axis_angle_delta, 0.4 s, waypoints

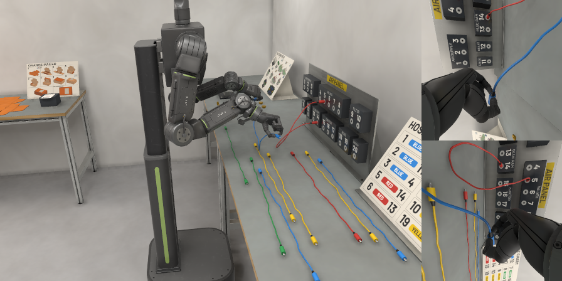R 400 -223 125, 28 -66 -70, 94 35 4, 4, tips 14 26 90, 15 47 92, 5 38 54, -8 36 48, -19 35 44. L 405 229 151, 28 65 -71, -93 36 -4, 3, tips 14 -26 90, 15 -48 92, 6 -37 54, -8 -36 48, -18 -35 44. Base. Camera 16 -1562 687, 7 92 -38, 99 -10 -5

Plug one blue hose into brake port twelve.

right position: 3.0 11.4 0.3; rotation: 0.09 0.08 0.99 21.1; gripper: 0.0; thumb: 0.1 0.9 -0.4; index: 0.2 -0.9 -0.5; middle: 0.0 0.0 0.0; ring: 0.0 0.0 -0.1; little: 0.1 0.0 0.0
left position: 3.6 1.4 2.7; rotation: -0.06 0.06 -1.00 20.5; gripper: 0.1; thumb: 0.1 -0.9 -0.3; index: 0.1 0.9 -0.4; middle: 0.0 0.0 -0.1; ring: 0.0 -0.1 -0.1; little: 0.0 0.0 -0.1
base: 0.1 0.0 0.0
